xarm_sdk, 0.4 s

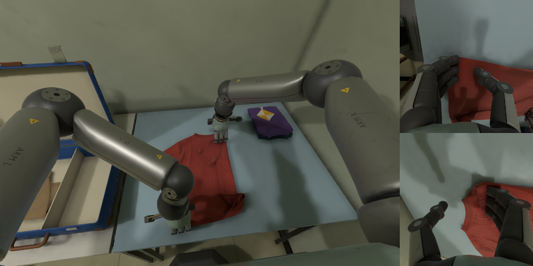R 683 -165 793, 26 0 -97, -96 -5 -26, 75, tips 0 -47 145, 23 46 147, 0 46 146, -23 46 146. L 315 39 782, 15 1 -99, 99 8 15, 27, tips 0 23 145, 23 -21 147, 0 -22 146, -23 -21 147. Base. Head -7 49. Camera 132 -10 1434, 65 -8 -75, -12 -99 0
right.set_servo_cartesian([682.9, -164.6, 792.8, -165.0, -0.5, -87.4])
right.set_gripper_position(505)
right.move_thumb(0.0, -47.0, 144.9)
right.move_index(23.0, 46.1, 146.5)
right.move_middle(0.0, 45.7, 146.4)
right.move_ring(-23.0, 46.1, 146.5)
left.set_servo_cartesian([314.9, 39.0, 782.2, 171.6, 0.0, 94.8])
left.set_gripper_position(179)
left.move_thumb(0.0, 22.7, 144.9)
left.move_index(23.0, -21.4, 146.8)
left.move_middle(0.0, -21.6, 146.4)
left.move_ring(-23.0, -21.2, 146.6)
base.move(0.0, 0.0, 0.0)
head.move(-6.9, 48.7)

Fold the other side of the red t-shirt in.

right.set_servo_cartesian([697.3, -160.0, 791.3, -164.1, -0.7, -84.6])
right.set_gripper_position(502)
right.move_thumb(0.0, -47.3, 144.9)
right.move_index(23.0, 45.0, 147.4)
right.move_middle(0.0, 45.1, 146.6)
right.move_ring(-23.0, 45.1, 147.4)
left.set_servo_cartesian([314.8, 41.3, 781.6, 171.6, -0.1, 94.8])
left.set_gripper_position(188)
left.move_thumb(0.0, 23.0, 145.0)
left.move_index(23.0, -21.3, 146.7)
left.move_middle(0.0, -21.8, 146.3)
left.move_ring(-23.0, -21.4, 146.9)
base.move(0.2, -0.2, 0.0)
head.move(-6.8, 48.7)
